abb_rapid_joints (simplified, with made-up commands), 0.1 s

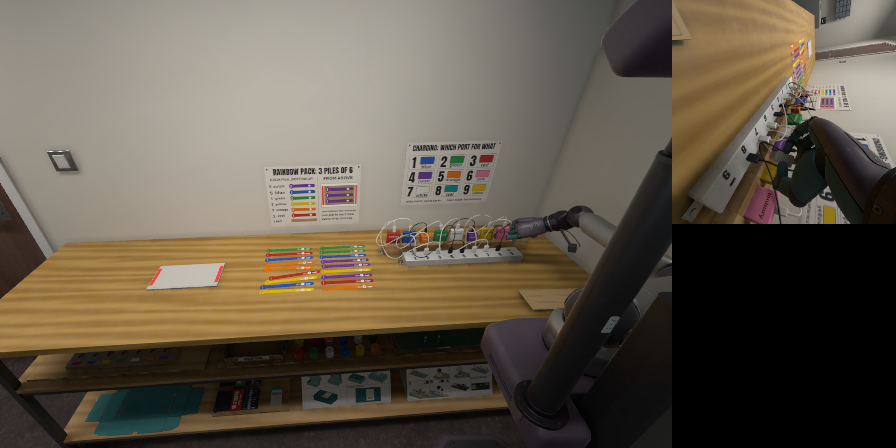R joints 67 97 92 70 131 -61 57, 656 -173 126, 67 10 -74, -14 99 1, 5, tips 17 33 107, 18 60 109, 6 45 63, -10 43 56, -22 42 51. Torso joints 721. Base. Camera -380 531 823, 85 0 -52, 0 -100 0
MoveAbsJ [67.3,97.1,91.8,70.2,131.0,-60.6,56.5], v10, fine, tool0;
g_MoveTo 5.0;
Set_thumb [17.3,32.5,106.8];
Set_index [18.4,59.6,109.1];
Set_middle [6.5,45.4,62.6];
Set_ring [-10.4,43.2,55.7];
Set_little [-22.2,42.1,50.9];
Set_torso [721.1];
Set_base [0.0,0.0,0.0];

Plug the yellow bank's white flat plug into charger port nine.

MoveAbsJ [65.5,107.8,98.0,61.7,131.5,-56.0,36.5], v500, fine, tool0;
g_MoveTo 0.0;
Set_thumb [19.5,52.5,94.9];
Set_index [22.4,39.6,95.2];
Set_middle [6.5,45.5,62.6];
Set_ring [-10.6,43.5,55.4];
Set_little [-21.5,41.3,50.7];
Set_base [0.1,0.1,0.0];
